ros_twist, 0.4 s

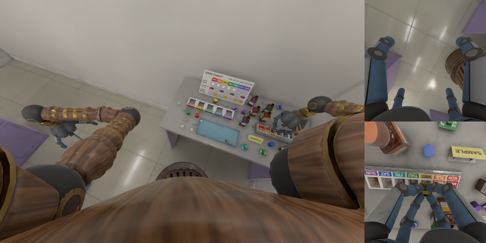R 377 -687 73, -1 1 -100, 92 39 0, 18, tips 0 -19 179, 18 0 179, 0 19 179, -17 0 178. L 437 650 72, 0 0 -100, 69 -73 0, 195, tips 0 110 179, 110 0 179, 0 -110 179, -110 0 179. Camera 96 -8 846, 44 -3 -89, -8 -100 0

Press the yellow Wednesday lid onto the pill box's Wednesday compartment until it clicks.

right_twist: {linear: {x: -0.001, y: -0.002, z: -0.031}, angular: {x: 0.00, y: 0.00, z: 0.00}}
right_gripper: {position: 0.003}
right_thumb: {thumb_x: 0.000, thumb_y: 0.000, thumb_z: 0.000}
right_index: {index_x: -0.002, index_y: -0.001, index_z: -0.001}
right_middle: {middle_x: -0.002, middle_y: 0.002, middle_z: 0.000}
right_ring: {ring_x: -0.001, ring_y: 0.000, ring_z: 0.003}
left_twist: {linear: {x: 0.001, y: 0.000, z: 0.000}, angular: {x: 0.00, y: 0.00, z: 0.00}}
left_gripper: {position: 0.195}
left_thumb: {thumb_x: 0.000, thumb_y: 0.000, thumb_z: 0.000}
left_index: {index_x: 0.000, index_y: 0.000, index_z: 0.000}
left_middle: {middle_x: 0.000, middle_y: 0.000, middle_z: 0.000}
left_ring: {ring_x: 0.000, ring_y: 0.000, ring_z: 0.000}
